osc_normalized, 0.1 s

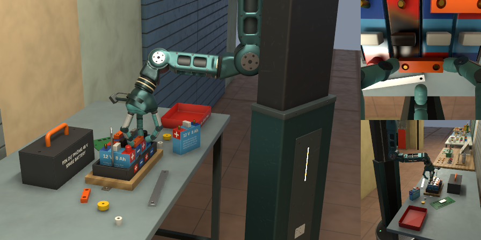R 251 236 888, 0 0 -100, 1 -100 0, 50, tips 0 -42 152, 36 21 152, -14 8 145. Base. Camera -842 1039 1450, 71 -62 -35, -66 -75 0

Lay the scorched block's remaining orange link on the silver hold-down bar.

[0.000, -0.001, 0.014, 0.000, 0.000, 0.000, 0.56, 0.000, 0.000, 0.000, 0.000, 0.000, 0.000, 0.000, 0.000, 0.000, 0.000, 0.000, 0.000]
